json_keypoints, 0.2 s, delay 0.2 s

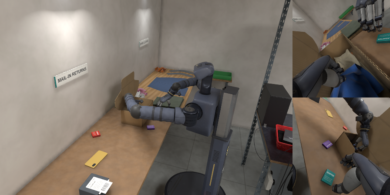R 405 -114 903, 0 0 -100, 65 76 0, 70, tips 15 4 125, 21 89 126, 4 89 126, -13 90 121, -27 90 108. L 612 12 873, 2 -11 -99, -21 97 -11, 0, tips 15 -37 125, 21 -53 126, 4 -52 126, -12 -47 122, -28 -49 109. Base. Camera -299 1369 1742, 47 -78 -41, -85 -52 3
{"right": {"points": [405.2, -113.7, 1022.6, 375.6, -148.0, 902.8, 434.4, -80.0, 902.5], "thumb": [14.7, 4.3, 124.8], "index": [20.9, 89.3, 125.8], "middle": [3.9, 88.9, 125.6], "ring": [-12.8, 90.0, 121.1], "little": [-27.4, 90.4, 108.3]}, "left": {"points": [609.4, 24.4, 992.8, 610.0, 21.5, 872.4, 614.2, 2.0, 874.6], "thumb": [15.2, -37.3, 125.1], "index": [21.1, -52.5, 126.2], "middle": [3.7, -52.0, 126.0], "ring": [-12.4, -47.2, 121.9], "little": [-27.6, -49.0, 109.0]}, "base": [0.0, 0.0, 0.000]}

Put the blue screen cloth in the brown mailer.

{"right": {"points": [405.2, -113.7, 1022.6, 375.6, -147.9, 902.8, 434.3, -79.9, 902.5], "thumb": [15.1, 4.2, 125.0], "index": [20.9, 89.5, 125.8], "middle": [3.9, 89.1, 125.6], "ring": [-12.8, 90.1, 121.1], "little": [-27.4, 90.6, 108.2]}, "left": {"points": [611.5, 14.9, 983.8, 612.4, 10.1, 863.5, 616.6, -9.2, 865.9], "thumb": [19.4, -71.2, 108.5], "index": [19.0, -31.1, 116.2], "middle": [4.8, -41.1, 120.2], "ring": [-12.3, -47.0, 121.8], "little": [-27.1, -49.2, 109.0]}, "base": [0.1, 0.0, 0.000]}
